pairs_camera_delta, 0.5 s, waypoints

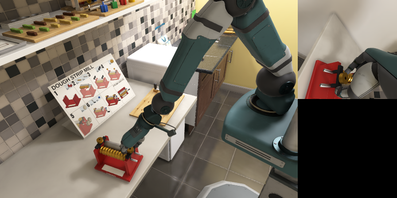R -69 190 761, -15 59 79, -82 38 -43, 23, tips 15 20 124, 15 72 125, 7 43 75. Base. Camera 1585, -8 -80 -59

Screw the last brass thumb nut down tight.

position x=-1 y=+2 z=-1 rotation rx=+4.1 ry=-6.5 rz=-1.8 thumb thumb_x=+0 thumb_y=+0 thumb_z=+0 index index_x=+1 index_y=+1 index_z=+0 middle middle_x=+0 middle_y=+0 middle_z=+0 | base forward=+0 left=+0 turn_left=+0.0
